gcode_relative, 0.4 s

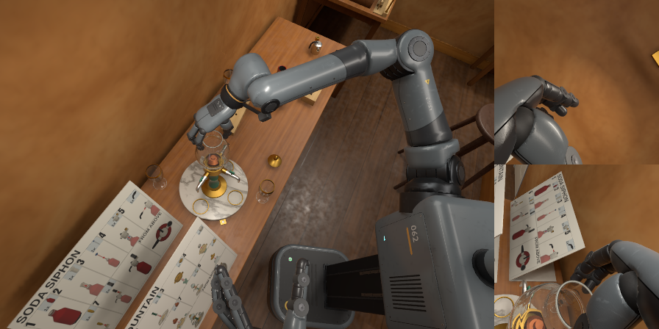R 605 -289 383, 0 -1 -100, 86 50 0, 58, tips 17 9 124, 27 84 125, 6 84 125, -13 41 64. L 477 55 617, 20 -98 7, -98 -20 -2, 96, tips 17 13 122, 29 -106 123, 6 -107 125, -18 -107 121. Base. Camera 537 85 1012, -5 -44 -90, -99 -10 10

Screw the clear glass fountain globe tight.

T1 G91 G1 X-0.6 Y-0.5 Z0.0 A0.2 B0.1 C30.8 S57.7
T1 M100 (ring) 0.1 -0.7 0.9
